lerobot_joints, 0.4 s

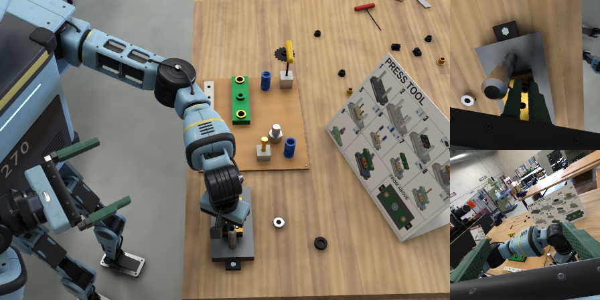R joints 61 31 -16 137 -114 68 36, 410 -86 454, 56 83 -9, 77 -55 -33, 110. L joints 87 10 -82 60 74 -87 136, 563 64 67, 1 0 -100, -100 6 -1, 12. Torso joints 502. Base. Camera 771 -382 1102, -24 52 -82, 93 38 -3
{"right_j1.pos": 61.2, "right_j2.pos": 30.8, "right_j3.pos": -15.5, "right_j4.pos": 136.6, "right_j5.pos": -114.3, "right_j6.pos": 68.2, "right_j7.pos": 36.5, "right_grip.pos": 100, "left_j1.pos": 86.6, "left_j2.pos": 9.8, "left_j3.pos": -81.8, "left_j4.pos": 60.4, "left_j5.pos": 73.9, "left_j6.pos": -87.4, "left_j7.pos": 136.4, "left_grip.pos": 10, "t1.pos": 502.2, "forward.pos": 0.0, "left.pos": 0.0, "turn_left.pos": 0.0}

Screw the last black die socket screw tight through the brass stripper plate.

{"right_j1.pos": 61.2, "right_j2.pos": 30.8, "right_j3.pos": -15.5, "right_j4.pos": 136.6, "right_j5.pos": -114.2, "right_j6.pos": 68.2, "right_j7.pos": 36.4, "right_grip.pos": 100, "left_j1.pos": 87.1, "left_j2.pos": 9.8, "left_j3.pos": -82.7, "left_j4.pos": 60.6, "left_j5.pos": 74.6, "left_j6.pos": -86.9, "left_j7.pos": 102.2, "left_grip.pos": 0, "t1.pos": 502.2, "forward.pos": -0.1, "left.pos": 0.2, "turn_left.pos": 0.0}
